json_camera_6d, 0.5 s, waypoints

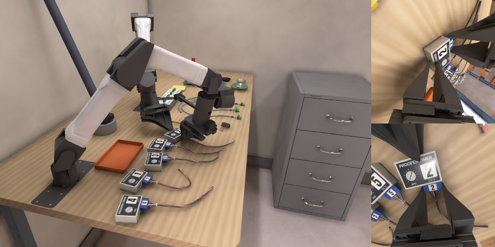R 1 43 920, -18 80 57, 67 -33 67, 34. L -56 18 951, 30 93 -20, 28 -28 -92, 13. Camera 478, 1 -89 -45
{"right": {"position": [0.001, 0.043, 0.920], "rotation": [-0.721, -0.503, 0.478, 0.670, -0.327, 0.667], "gripper": 0.034}, "left": {"position": [-0.056, 0.018, 0.951], "rotation": [0.914, -0.220, 0.342, 0.277, -0.280, -0.919], "gripper": 0.013}}

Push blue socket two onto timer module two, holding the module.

{"right": {"position": [0.001, 0.043, 0.920], "rotation": [-0.721, -0.503, 0.478, 0.670, -0.327, 0.667], "gripper": 0.025}, "left": {"position": [-0.056, 0.018, 0.951], "rotation": [0.911, -0.213, 0.353, 0.290, -0.276, -0.916], "gripper": 0.012}}
